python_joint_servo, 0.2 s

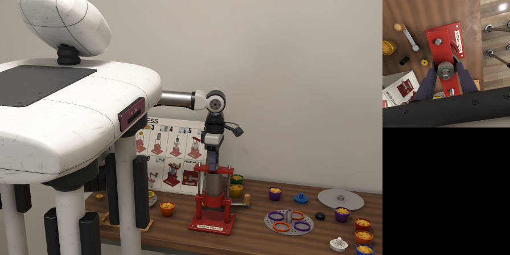R joints -22 106 89 104 74 87 9, 661 -256 230, 0 0 -100, -100 1 0, 40. Torso joints 680. Base. Camera -791 -505 874, 92 21 -33, 23 -97 1
arm.servo_j([-0.381, 1.854, 1.553, 1.809, 1.293, 1.520, 0.159])
arm.gripper.move(0.040)
torso.move(0.680)
base.move(0.000, 0.000, 0.000)

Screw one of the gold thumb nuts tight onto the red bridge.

arm.servo_j([-0.383, 1.880, 1.524, 1.789, 1.261, 1.547, 0.151])
